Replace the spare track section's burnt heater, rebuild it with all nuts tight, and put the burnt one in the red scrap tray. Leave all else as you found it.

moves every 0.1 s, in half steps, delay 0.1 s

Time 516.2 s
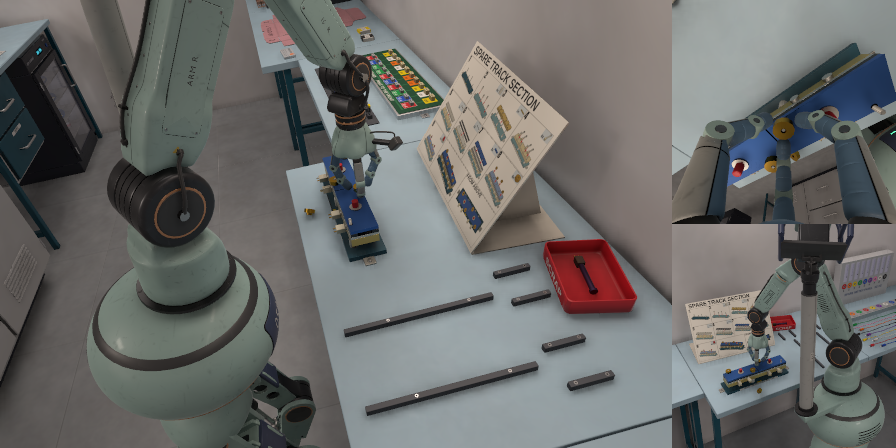C539 R493647460500600500420500440031t500476647i520511647m479512647e459515422

hold
R500500500500504500500t500506500i496498500m506497500
R500500500500506500500t500500499i495498500m506497499
R499500498500512500500t500500499i495498500m502500499
R499500498500528500500t500508497i493496497m508496496
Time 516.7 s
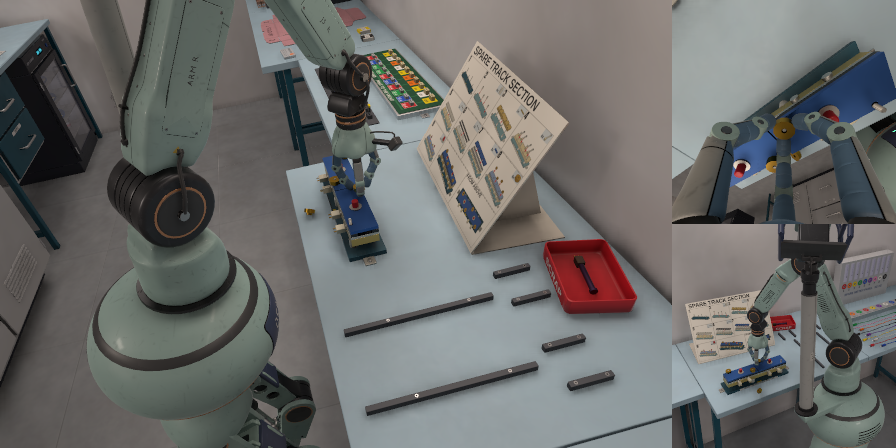C539 R493647460500600500417500445022t500480647i516509647m484509647e459515422

R500500500500548500500t500515494i486492492m515491491
R500500500500576500500t500515494
R498500501500602500500i486494492m514490492
R498498501500612500500i485494491m515489491
R500498500498612501500t500515493i483493490m517487490
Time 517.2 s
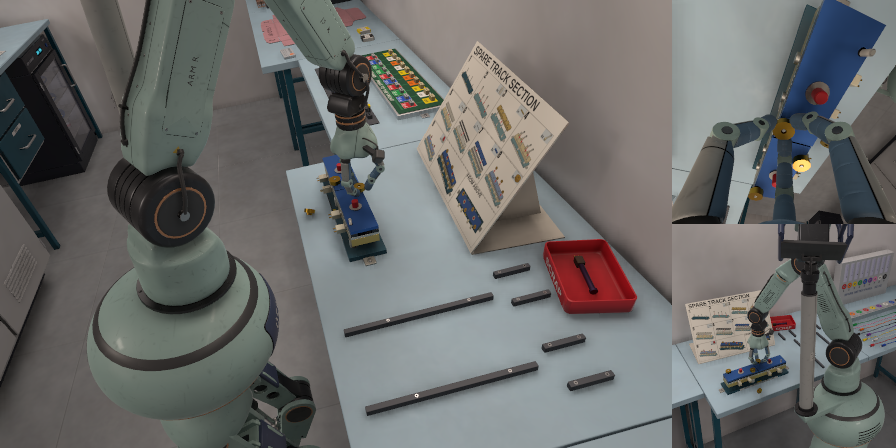C539 R493647460500600500402500517019t500482647i516507646m485509647e459515422

R500498500498614501500t500516492i481492489m518486488
R498498501500614500500t500517491i480492488m519485487
R498498501500612500500
R500498500500612500500t500517492
R500498500500612500500
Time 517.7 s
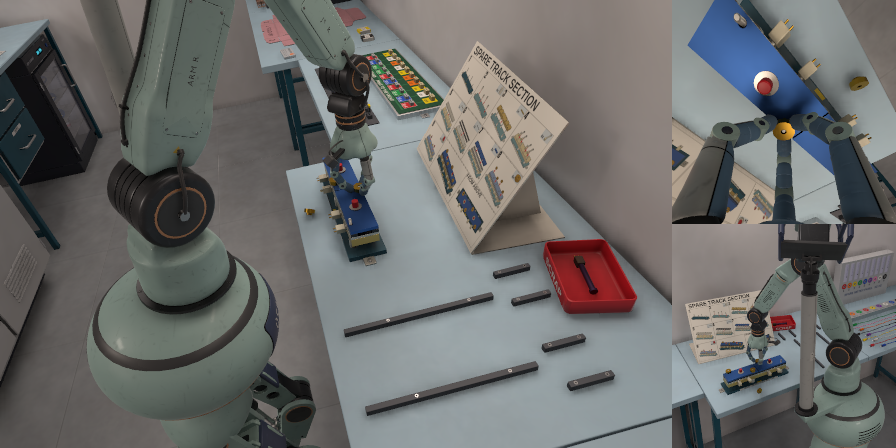C539 R493648460500600500469500595019t500483646i515507646m485509647e459515422

R500498500500614500500
R500498500500614500500
R500498500500614500500
R500498500500614500500
R500498500500616500500
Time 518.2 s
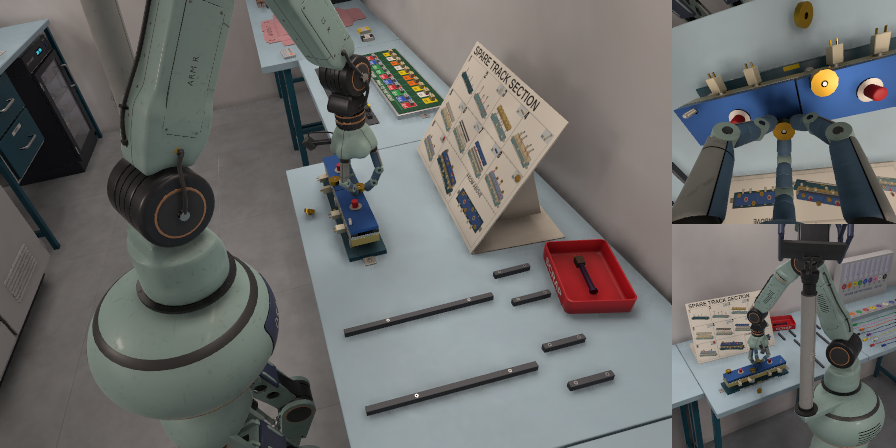C539 R493648460500600500569500572019t500483646i515507646m485509647e459515422

R500498500500614500500i480493488m519485487
R500498500500612500500
R499498498500614500500
R499498498500612500500
R499500498500614500500
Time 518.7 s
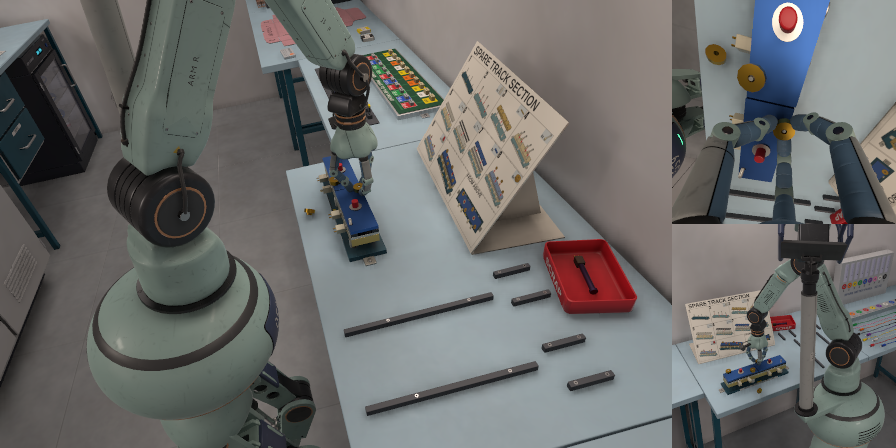C539 R493648460500600500596500473019t500483646i515508646m485509647e459515422

R499500498500614500500
R499498498500614500500m518484487
R499498498500614500500
R499500498499614498500
R497498499499614498500
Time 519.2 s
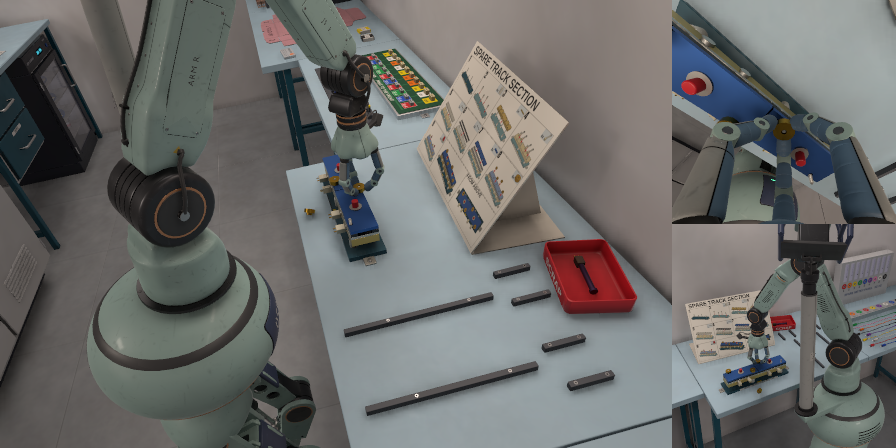C539 R493648460500600500522500402019t500483647i515508646m484508647e459515422

R497498499500614500500
R497500499500606500500
R497498499500566500500
R497498499500524500500
hold
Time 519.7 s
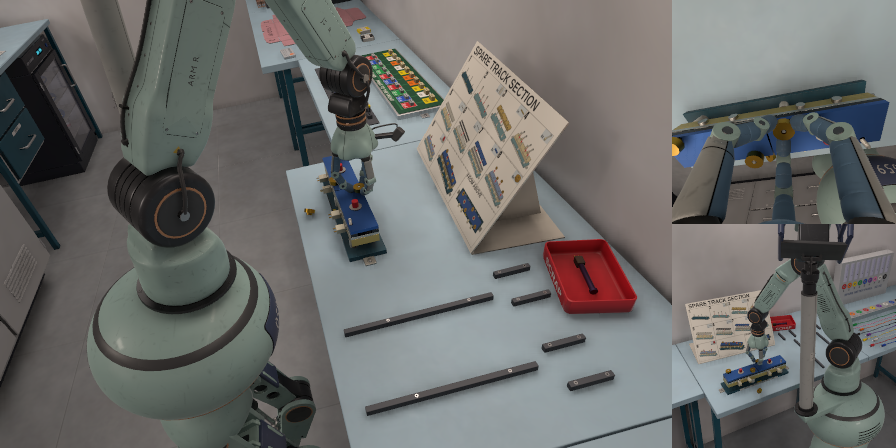C539 R493648460500600501451501413019t500483647i515508646m485508646e459515422

hold
R498498501500486500500t500513494i485495492m515488491
R498498501500466500500t500504499i495498498m505496498
R497498499500430500500t500499500i501500500m499501500
R497500499500400500500t500497500i503500500m498502500
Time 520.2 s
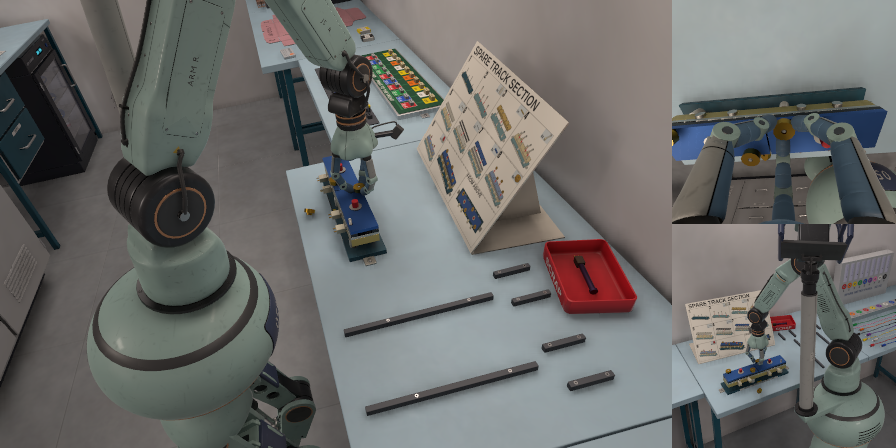C539 R493648460500600501477501403021t500481647i516510646m483508647e459515422

R500500500500388500500t500496499i504501499m497503499
R500500500500384500500m497503500
R500500500500384500500
R500500500500382500500t500499500i501500500
R500500500500382500500i501500501
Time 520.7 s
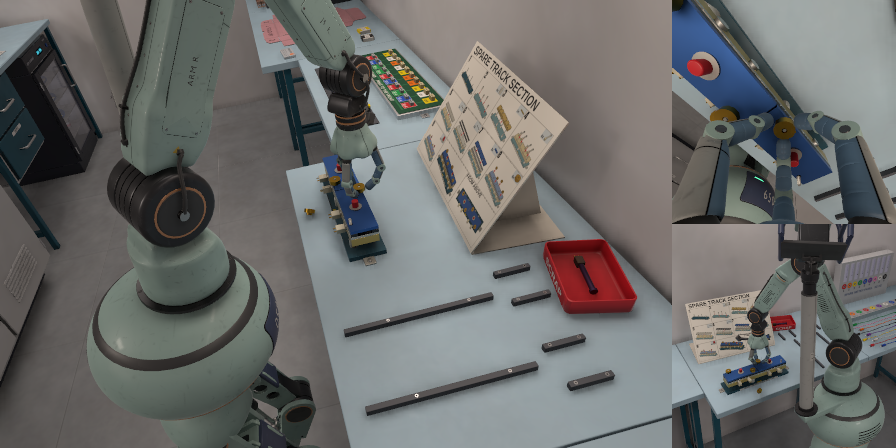C539 R493648460500600500576500435029t500477646i519511645m480511647e459515422

R500500500500384500500i501501501
R500500500500384500500
R500500500500384500500
R500500500500384500500
R500500500500384500500
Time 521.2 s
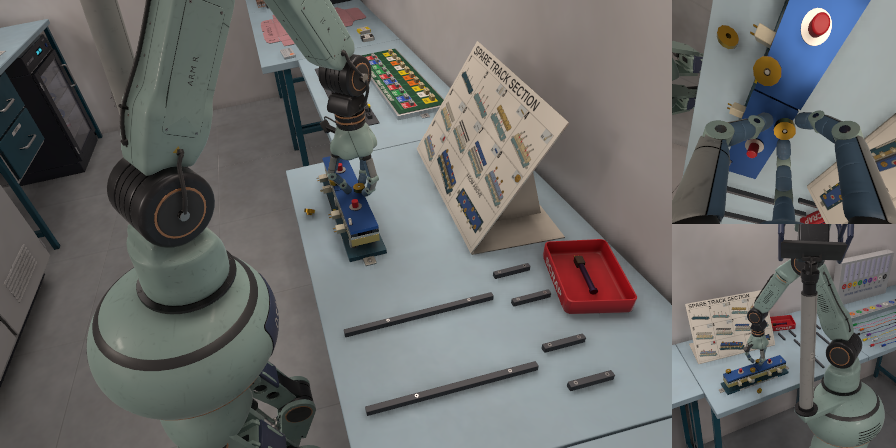C539 R493648460500600500592500539030t500477646i520511646m480511647e459515422

R500500500500386500500
R500500500500384500500
R500500500500384500500
R500500500500384500500
R500500500500384500500
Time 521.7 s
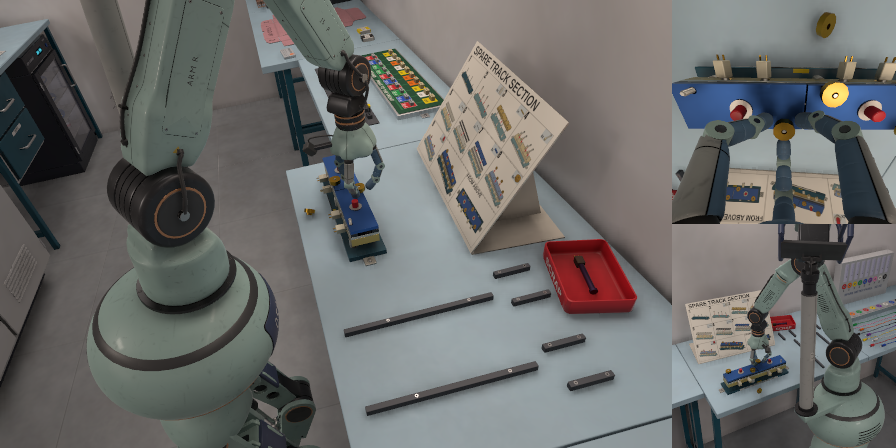C539 R493648460500600500507500600030t500477646i520511646m480511647e459515422

R500500500500386500500
R500500500500386500500
R500500500500382500500
R500500500500384500500
R500500500500384500500
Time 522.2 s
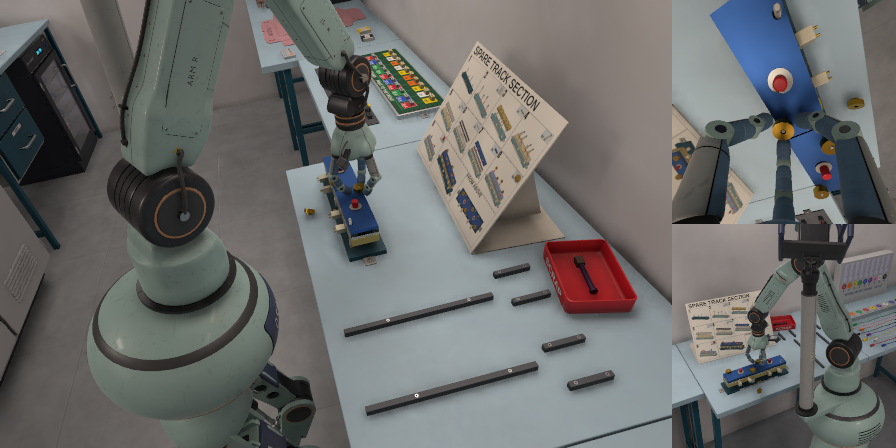C539 R493648460500600500414500551030t500477646i520511646m480511647e459515422

R500500500500386500500
R500500500500384500500
R500500500500382500500
R500500500500392500500
R500500500500432500500
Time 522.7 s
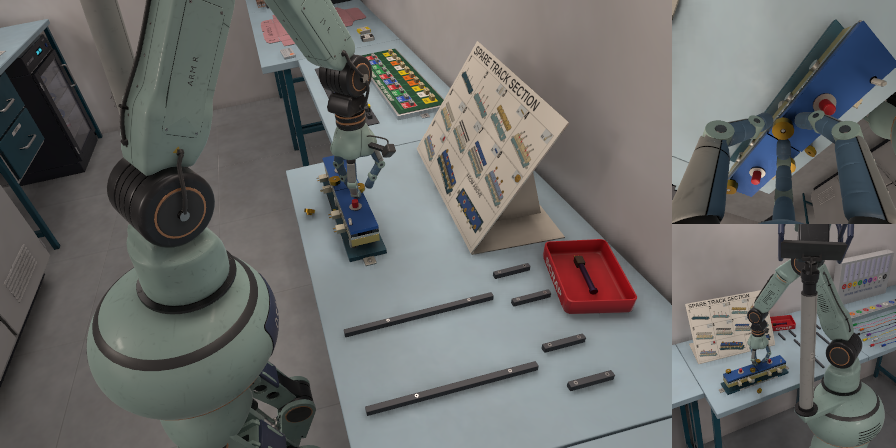C539 R493648460500600500414500449030t500477646i520511646m480511647e459515422

R500500500500476500500
hold
hold
Rt500505500i496498500m505498500
R500500500500502500500
R500500500500506500500t500505500m505497500
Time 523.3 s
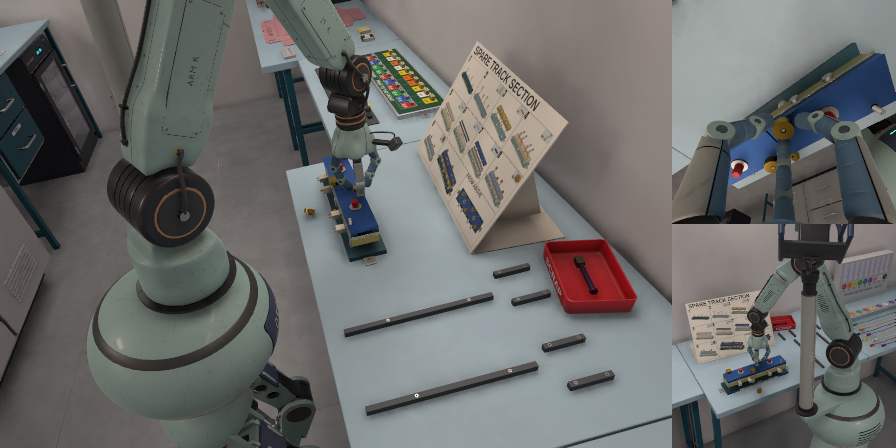C539 R493648460500600500420500441024t500480647i518510646m483510647e459515422

R500500500500512500500t500499500i496498500m505497500
R500500500500528500500i496498500m500499499
R500500500500548500500t500502499i499500499m503498498
R500500500500576500500t500510497i493496496m510494495
R500500500500602500500t500515494i486493492m516491492
